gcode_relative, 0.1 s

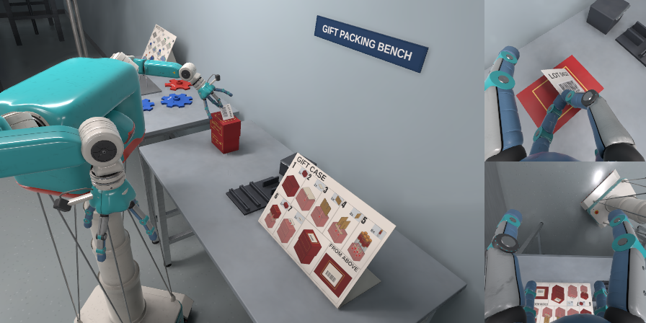R 337 -397 387, -1 1 -100, 0 100 1, 126, tips 0 -73 123, 72 0 123, 0 72 123, -72 0 123. L 301 595 222, 71 3 -70, 54 -67 52, 0, tips 0 3 121, 75 0 122, 0 -4 122, -76 0 122. Base. Camera 672 -862 916, -14 82 -56, 98 20 4

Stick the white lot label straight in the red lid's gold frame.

T2 G91 G1 X-2.0 Y2.0 Z-4.1 A-0.3 B0.0 C0.0 S0.0
